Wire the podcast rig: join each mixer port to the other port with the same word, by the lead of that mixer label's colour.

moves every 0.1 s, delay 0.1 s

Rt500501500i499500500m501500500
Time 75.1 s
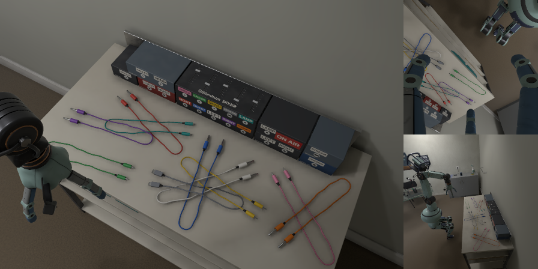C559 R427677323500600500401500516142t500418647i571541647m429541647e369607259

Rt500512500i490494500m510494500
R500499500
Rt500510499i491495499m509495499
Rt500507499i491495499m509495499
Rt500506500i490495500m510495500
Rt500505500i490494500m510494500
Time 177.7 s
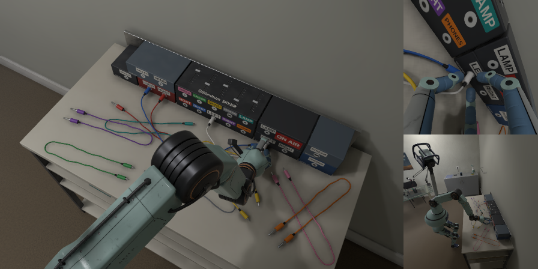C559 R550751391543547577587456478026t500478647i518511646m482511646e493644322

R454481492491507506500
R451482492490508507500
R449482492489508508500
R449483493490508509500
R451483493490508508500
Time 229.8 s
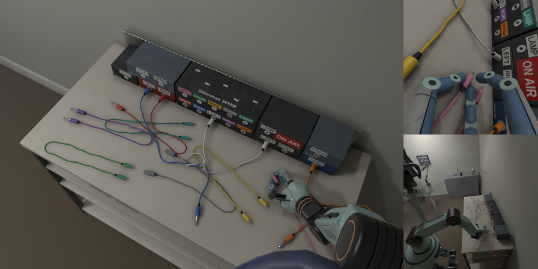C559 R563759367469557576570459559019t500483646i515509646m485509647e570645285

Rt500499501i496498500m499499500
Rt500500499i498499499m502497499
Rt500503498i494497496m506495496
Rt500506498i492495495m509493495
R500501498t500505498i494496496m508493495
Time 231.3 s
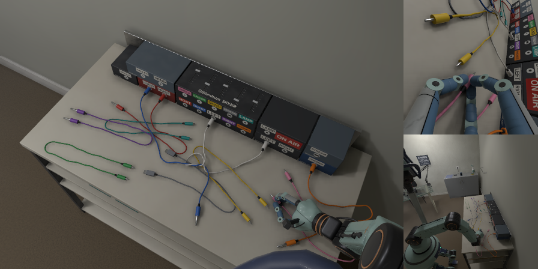C559 R563760347444557560543458580006t500487646i506504643m489507646e580645280

R500500486499492500500t500504498i499499499m504495497
R500499493500496500500t500501499i501500500m501498499
Rt500499500i502502501m499500500
Rt500497500i504503501m497501500
Rt500495500i506503501m495502500
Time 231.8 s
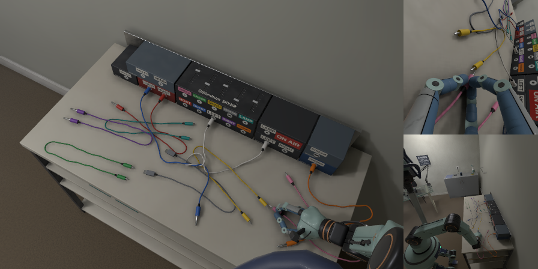C559 R562759341436557552532459585006t500486646i505503642m489508646e582645279

Rm496502500
Ri506503502
Rt500498501i506504503m498500501
hold
hold
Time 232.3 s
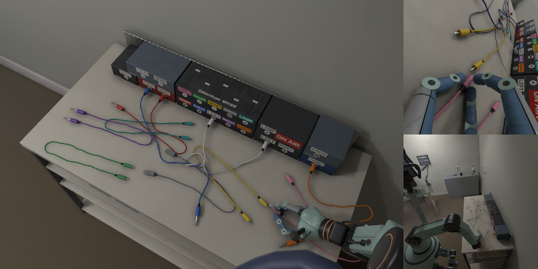C559 R562759341436557551532459585018t500482646i513507644m484510646e582645279

R500499500
R501496499t500498501
R504492498
R510486497i501501500
R515482496m499500500
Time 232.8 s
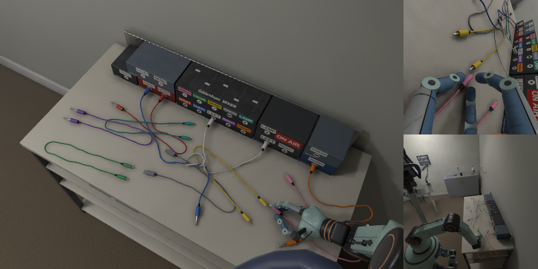C559 R563757340436557552532459585022t500480647i515509646m484510647e582644278

R517484496i501501501
R515489497
R509495499
R503498500
hold
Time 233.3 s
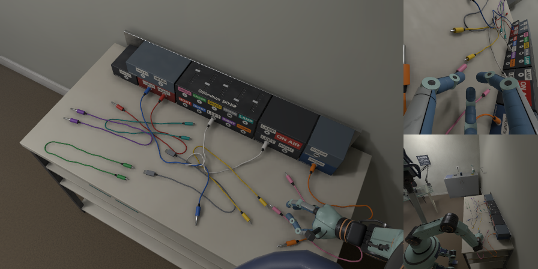C559 R571751339436557552532459585023t500480647i517510647m483510647e585639274

hold
R501500498500497500500
R503499496500494500500
R504499494500490500500
R505498491500487500500
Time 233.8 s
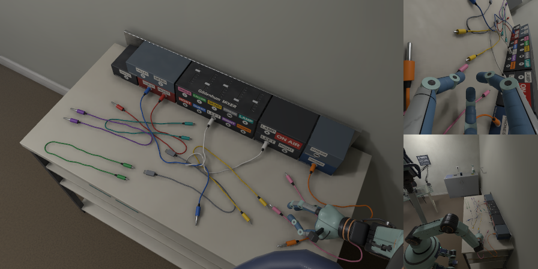C559 R571750338433557547527459587023t500480647i517510647m483510647e586640274

R506498489500484500500
R507498488500483500500
R507498488500482500500
R507498488500482500500
R507497489500482500500
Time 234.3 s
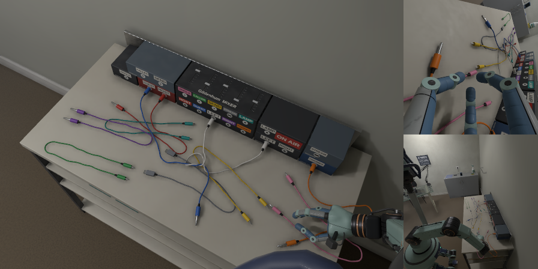C559 R575749331422557525499459591023t500480647i517510647m483510647e589645275

R506498488500482500500
R506498488500482500500
R506498488500482500500
R506497488500483500500
R506499489500483500500
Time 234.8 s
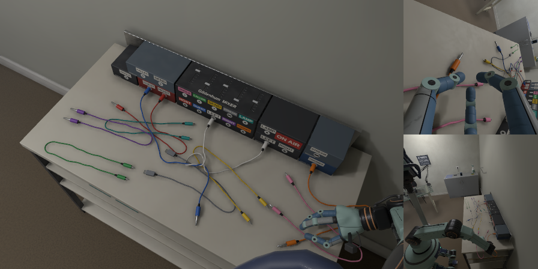C559 R578748324418558498469459585023t500480647i517510647m483510647e590652277

R505502491500485500500
R504506493500488500500
R502508495500493500500
R500508498
R500505499500499500500
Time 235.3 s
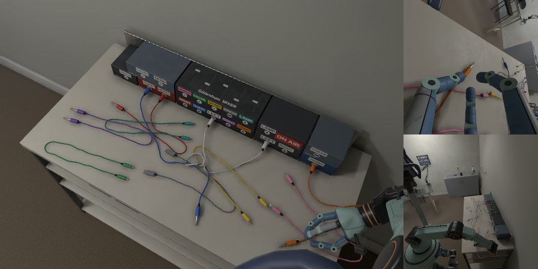C559 R581750319421558481451459577023t500480647i517510647m483510647e590658279

hold
hold
hold
R494502500
R488506500
R481510500499501500500
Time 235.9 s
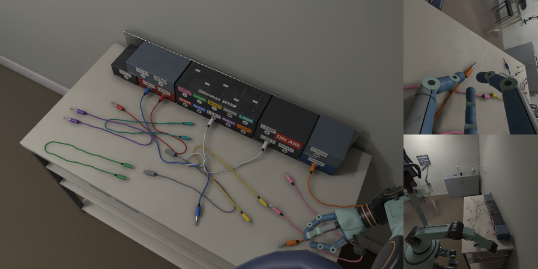C559 R580751319421558480451459577023t500480647i517510647m483510647e590659279

R479513499
R483515498
R490514499
R496511500
R499507500t500506500i495497500m505498500
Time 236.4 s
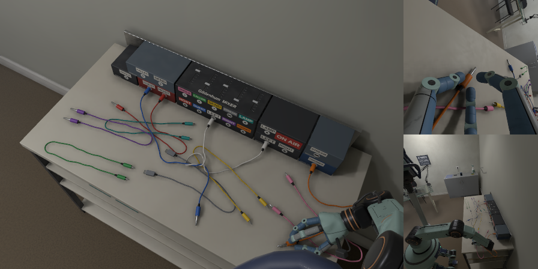C559 R571758318421557480451459577023t500480647i517510647m483510647e587660282

R499506500
R499506500t500505500i495497500m504497500
R500505500t500499501m499498500
Rt500501499i496497497m503494497
R499504501t500501499i495497497m504493497
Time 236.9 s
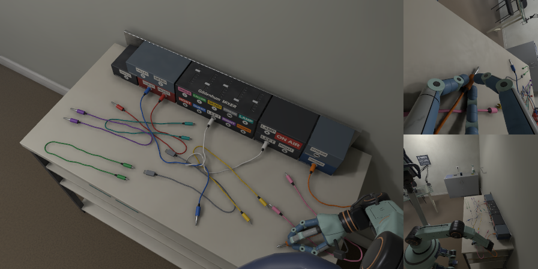C559 R571760318420557480452460578012t500488646i512507647m488511647e587662282

hold
R500502501i498499499m503493498
R500499501
R501495501
R501491500
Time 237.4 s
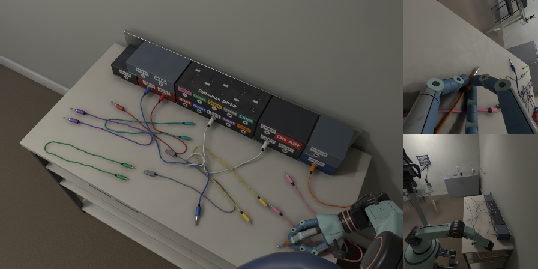C559 R571760318421557480452460578009t500488645i508504644m488510646e587661282

R502486500t500502499i501501500m503496498
R501484500
R501486500
R501490500
R501495501
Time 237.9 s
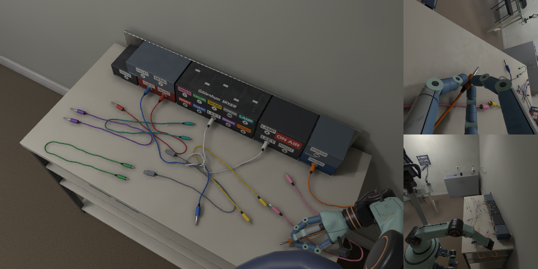C559 R571753318421558480451460578010t500486646i508505644m487509646e586656281

hold
R500500500
hold
R499499500500501500500
R498495503500503500500
R495491507500506500500
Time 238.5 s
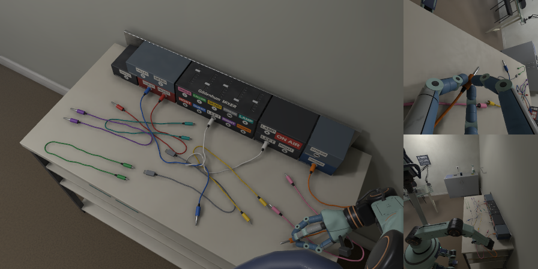C559 R571752318420558481452460578010t500486646i508505644m487509646e586655281

R490487514500511500500
R485485521500516500500
R481488526500518500500
R479494530500519500500t500503499
R477498532500519500500
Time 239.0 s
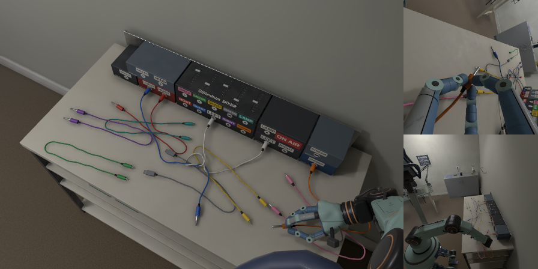C559 R565746328418558499471460587010t500486646i508505644m487509646e583647279

R477500532500519500500t500504499i499499500m504495498
R477500533500520500500t500505498i498498499m505495497
R476500533500520500500t500506497i497498498m506494496
R475500533501520499500t500506497i497498498m507494496
R475500533501520499500t500507497i497498498m508493495
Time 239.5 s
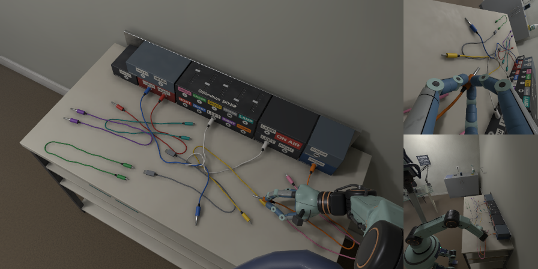C559 R552745346423558528503460592008t500487646i507504643m488509646e575641281

R476500533500520500500t500506497
R476500533500519500500m507492496
R476500534500520499500
R475500534500520499500
R475500534501520500500
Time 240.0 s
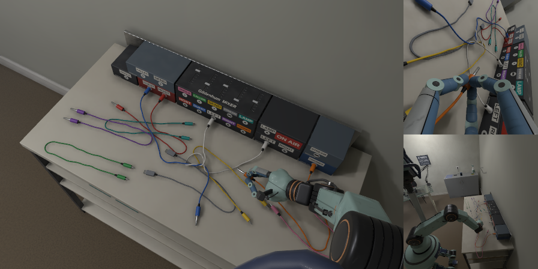C559 R539745365439558553536460584006t500487646i505503642m488509646e564638284

R475500534501520500500
R475501533500520499500
R475502532500520499500
R478506530500520499500
R482510526500520499500
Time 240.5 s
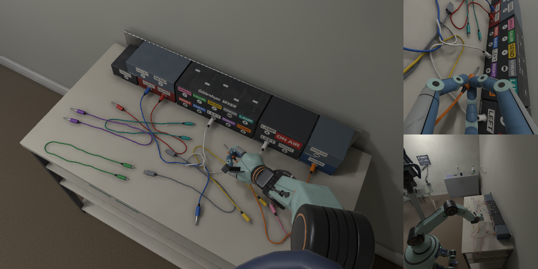C559 R526745383462558572564460566006t500487646i505503642m488509646e548638288

R489511518500520500500
R496510512501519500500
R502507508501520499500
R505504505500520499500
R506504504500520499500
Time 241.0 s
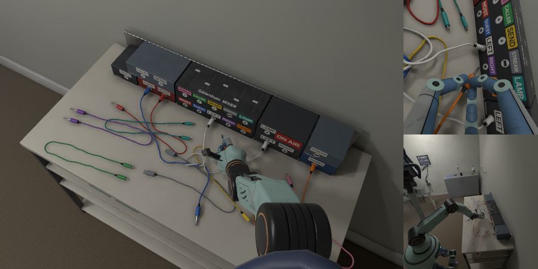C559 R522750392490559581583460539006t500487646i505503642m488509646e536644291

R506504504500520499500m506491495
R506504504500520499500
R506504505500520499500
R507505505500520500500
R508506505500519500500
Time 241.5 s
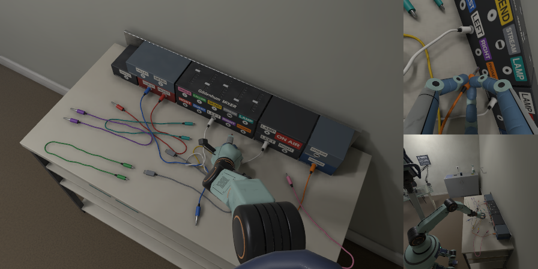C559 R526752394520559578591460507006t500487646i505502642m488509646e527648293

R509507506500517500500i500501500m505492496
R509506506500513500500t500505498i501501501m504493497
R507504506500508500500t500504498i502501501m503493497
R504502505t500502499i503502502m501495499
R502501502500501499500
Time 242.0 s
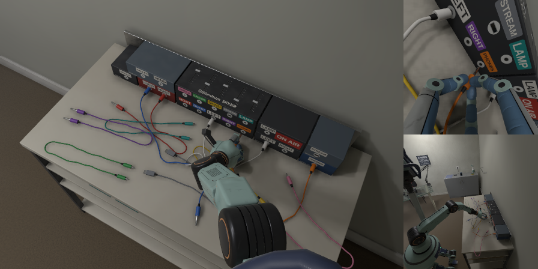C559 R530755398539559570590460483007t500487646i506503643m488509646e522657295

hold
hold
R500499503
R501499505
R502499506
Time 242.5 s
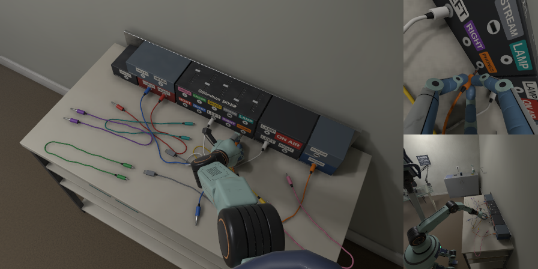C559 R531755399541559570590459482010t500486646i508505644m486508647e522658295

R503500506501500500500
R504501507m504497498
R505502506501499500500
R504502504501499499500
R502503501
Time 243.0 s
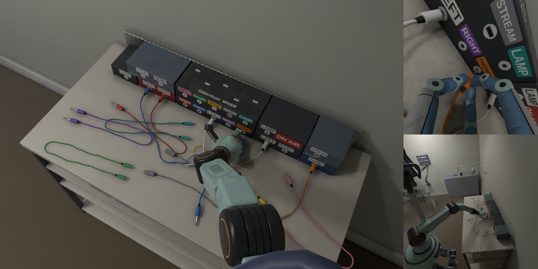C559 R533755402540558571590459482010t500486646i508505644m486509647e523661296

R501502500501500500500
hold
R501501501
hold
Rm503497498
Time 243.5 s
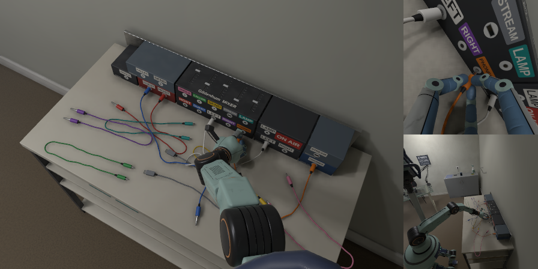C559 R533756402540557572590459482009t500487646i508505644m487509647e523662296

R501503500503500498500t500501500m501499500
R501505499506499496500t500499500i501501500m499501500
R501506498508499495500t500498500i502501500m498501500
R500506499508499496500
R499504499m499500500
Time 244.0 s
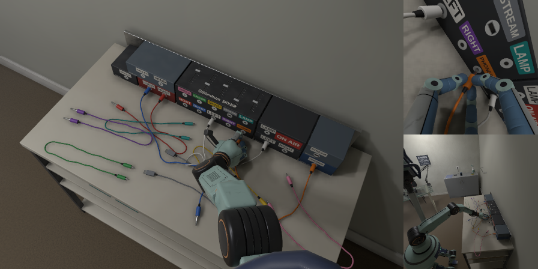C559 R533758402542548577588456479013t500485646i510506644m486510646e523664297

R500502499502500499500
R500502500
Rt500504501i504502502m504497500
hold
Rt500502500i503502502m504497500
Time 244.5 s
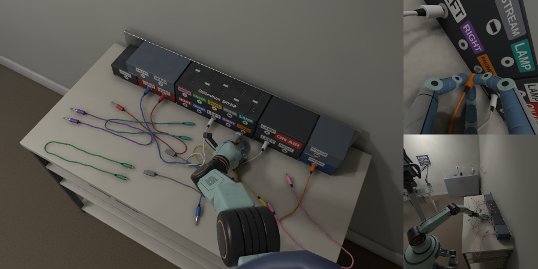C559 R533758402543545578587456478013t500486647i513507645m487509647e522666297

Rt500502499i500501500m501498499
Rt500505497i494497497m504496497
Rt500508496i489494495m509494495
Rt500510496i488493494m511493494
R500500500t500509496
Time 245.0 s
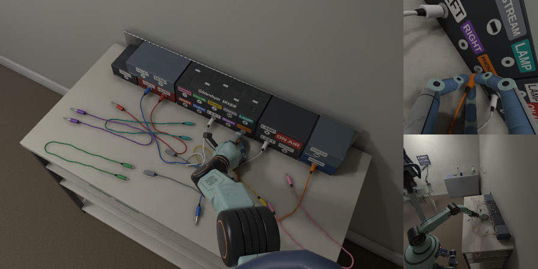C559 R533758402543545578587456478011t500487646i513507645m489507646e522666297

R500500500m510494494
hold
hold
R500499500t500516491i480488487m519489487
R500498501t500526482i469482474m530482474
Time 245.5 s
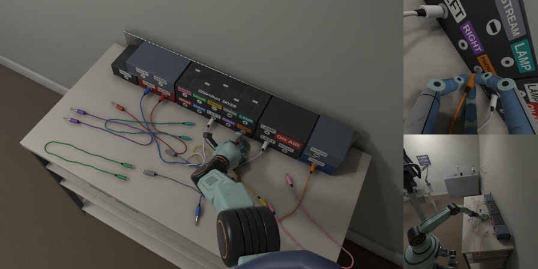C559 R533758402543545578587456478010t500488646i513507646m489507646e522666297

R499498501t500530478i465479467m535480468
R499498501
R501499503i465479467m533479469
R502500505t500528480
R504500508
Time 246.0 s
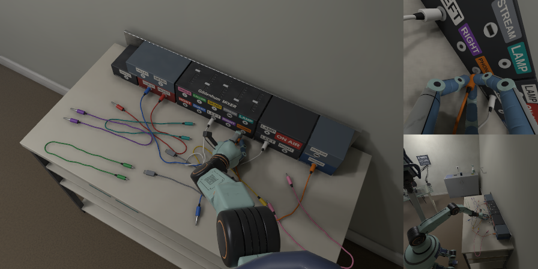C559 R533757402543545578587456478008t500490645i512507645m491508645e522666297

R507501511
R509501514t500529479i467480469m534479468
R510501517
R512501519
R513502521i469480472m535480468
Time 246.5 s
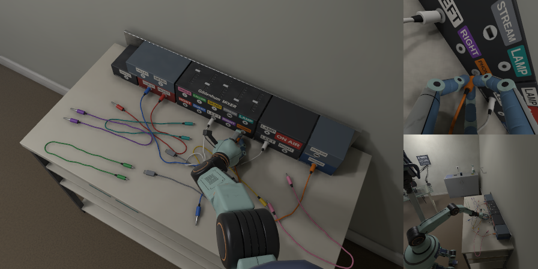C559 R533756404543545578587456478007t500489645i508506642m488507645e522667297

R511502517
hold
hold
hold
R503500503t500527482i473483478m534481472
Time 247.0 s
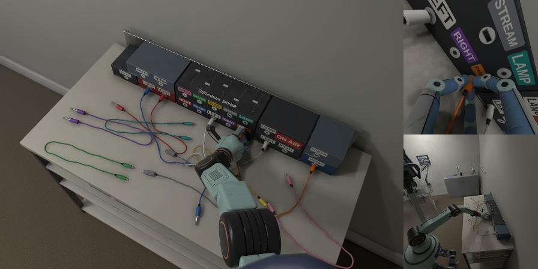C559 R536757408543545579587456478007t500489645i508506642m487506645e523670298

R501499501t500520488i480487486m526486482
R500499501t500507496i493495495m510494495
Rt500499500i501500500m499500500
Rt500497500i503502500m498501500
Rt500497499i504502500m497501499
